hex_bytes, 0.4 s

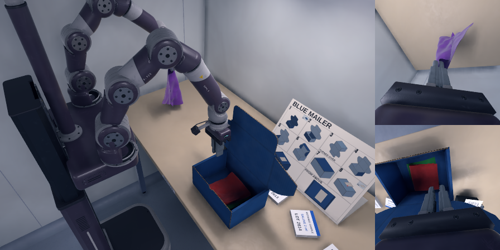R 96 765 724, 3 100 -6, -53 7 85, 13. L -93 673 1216, 18 95 25, -98 20 -7, 2. Base. Camera 951, -2 66 75, 100 3 0

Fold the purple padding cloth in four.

800800800800800800DC091187B46989C7C19BAFFF800800800
